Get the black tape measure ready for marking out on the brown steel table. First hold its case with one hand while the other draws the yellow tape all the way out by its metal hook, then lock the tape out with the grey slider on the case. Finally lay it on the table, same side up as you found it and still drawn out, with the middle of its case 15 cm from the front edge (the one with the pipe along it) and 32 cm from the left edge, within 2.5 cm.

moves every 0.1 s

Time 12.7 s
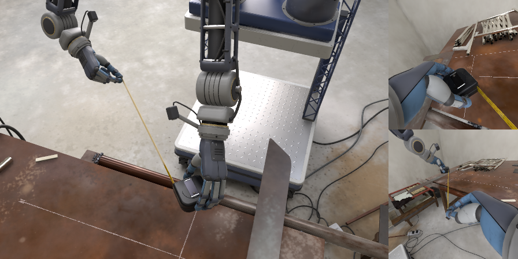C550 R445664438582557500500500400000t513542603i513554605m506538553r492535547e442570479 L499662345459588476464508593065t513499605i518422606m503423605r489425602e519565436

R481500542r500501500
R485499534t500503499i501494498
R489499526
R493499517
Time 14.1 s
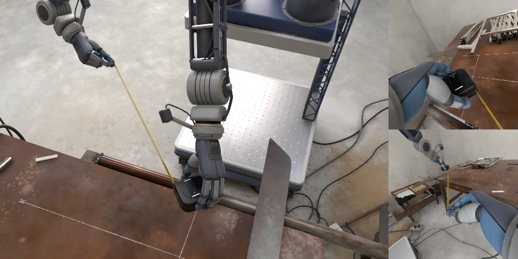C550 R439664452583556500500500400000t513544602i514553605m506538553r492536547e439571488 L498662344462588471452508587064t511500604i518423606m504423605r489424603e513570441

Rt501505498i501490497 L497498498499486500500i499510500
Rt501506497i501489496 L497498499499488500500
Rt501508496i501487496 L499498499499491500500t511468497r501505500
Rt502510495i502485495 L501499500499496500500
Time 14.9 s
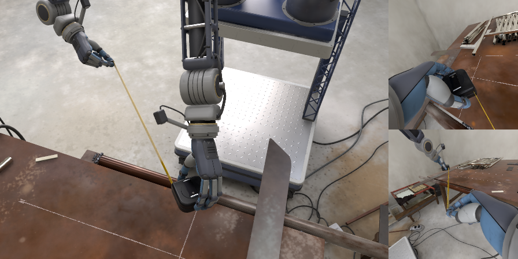C550 R438664452583556500500500400000t513544602i513553605m506538552r492536547e439571488 L497662344463588469448508585065t511499604i518423605m503421605r489422602e508574445

R501499501
Re500501496
hold
hold
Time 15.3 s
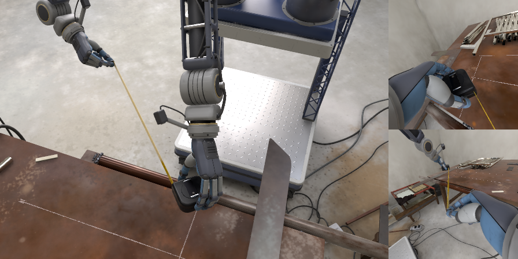C550 R439664452583556500500500400000t513544602i513553605m506538552r492536547e439571487 L497662344464588469448509585065t511499604i518423605m503421605r489422602e508574445

Rt501508496i501488496 Lt512471498i498510501
Rt500503499i500496499 Lt512473498i498508501m499508499
Rt500499500i500501500 Lt512475499i498507501
Rt501497500i501503500 Lt512477499i498507501m499507500r500504500
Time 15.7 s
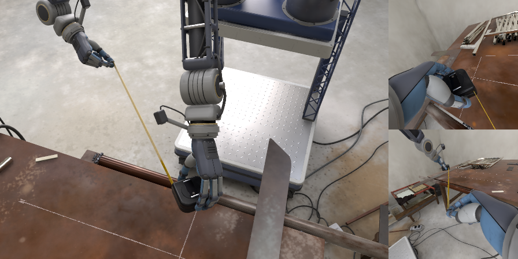C550 R438664452583556500500500400000t512543602i513555605m506538552r492536547e439571487 L497662344464588469448509585065t512500604i517422606m503421605r489422602e508574445

Rt501495500i501504500 Lt512478499i498506500
Rt500478502i500512500m500499504r500499504 Lt511479499
Rt500478502i500513500m500499505r500497505 Lt509480499
Ri500512499m500500505r500498506 Lt508481500r501503500
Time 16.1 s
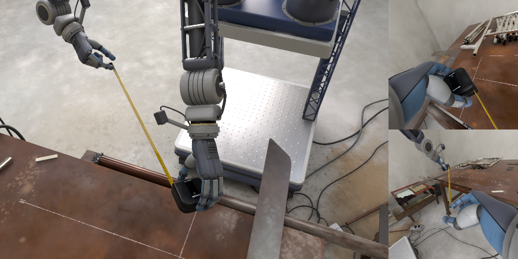C550 R438664452583556500500500400016t513524604i513568605m506537556r492534550e439571487 L498662344464588469448509585066t515499604i517421605m503420606r488423602e508574445

Rt500491500i500508499m500500505r500499505
Rm500500505r500500504 Lt507482500i499506501
Ri500501500
Ri500499501 Lt506482500
R501498500i500497501
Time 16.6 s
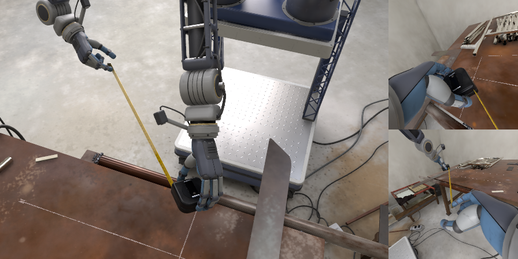C550 R438664452583556500500500400024t513519604i513573605m506537562r492534555e439571487 L497662344464588468448509585066t514499605i517421605m503420606r489423602e508575446

R499494498i500497501m500500501 L501498501500498501500
R496489497i500496500
R494483497
R494479497i500497500 L501499499501497500500t505482500i500506501r501503500
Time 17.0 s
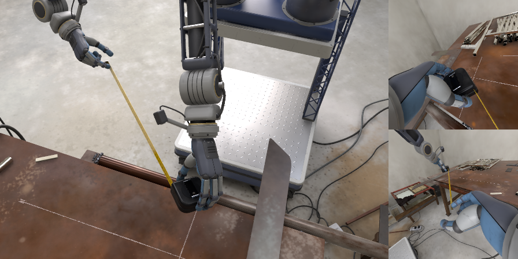C550 R437660451583556500500500400022t513518604i512570605m506537562r492534555e440569487 L497662344464588468447509584066t515499605i517421606m503421606r489423602e508575446

R495473499i500497500 L497504491501493500500
R496467502i500496500 L491510483501489501500t499483500i500507501r501503500
R502463509i500495500 L485514477501485502500t496483500
R508462515i500494500 L483515473501482502500
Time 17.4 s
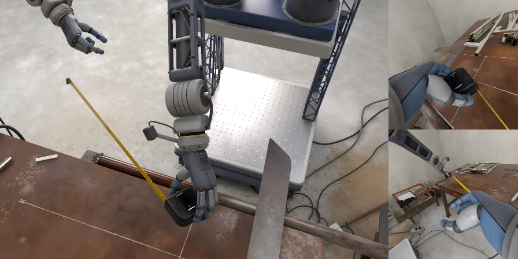C550 R435647452582557500500500400020t513518604i513565605m506537563r492534555e444560489 L494666337468588465435506576065t518499605i516421606m502421606r489424602e502592447

R512465518 L482516474501483501500t496483500i501507501r501503500
R513468518 L484515475500484501500
R512472516 L487515479500486502500
R511475514 L489517484500489502500
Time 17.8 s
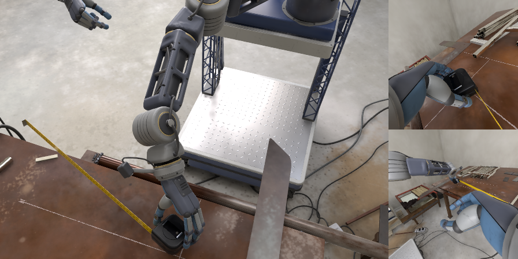C550 R440634459582557500500500400018t513518604i513561605m506537563r492534555e452548494 L487674326476588459419505558065t514499605i517421606m502421606r489423602e508615436

R509481511 L492517489501493501500
R505490506 L497516495500497501500t498482499m501506499
L499513500500499501500
R500499501 L498508501
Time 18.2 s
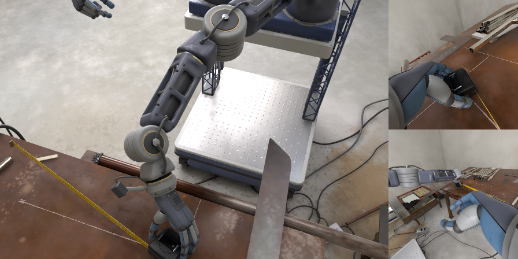C550 R442629462582557500500500400018t513518604i513561605m506537563r492534555e455544495 L485681323478588457415504552066t513500604i517422606m503421605r489423602e517623426

L500504500500501501500
L501502501
hold
hold
